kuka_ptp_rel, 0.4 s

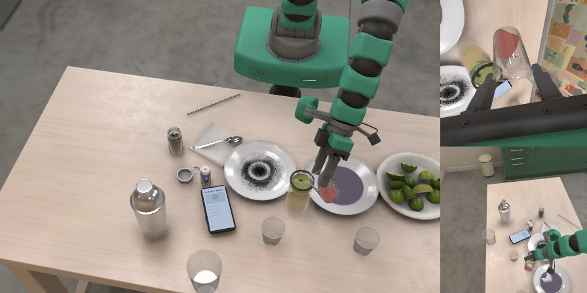R joints -3 6 -26 26 43 10 81, 616 116 1142, 55 -19 -82, 83 23 50, 57. Torso joints 426. Camera 1307 2 2153, -58 -12 -80, -19 98 0

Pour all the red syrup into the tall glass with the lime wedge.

PTP_REL {A1 0.05, A2 0.00, A3 0.18, A4 0.12, A5 0.57, A6 -0.21, A7 1.03}
GRIP(55.8)
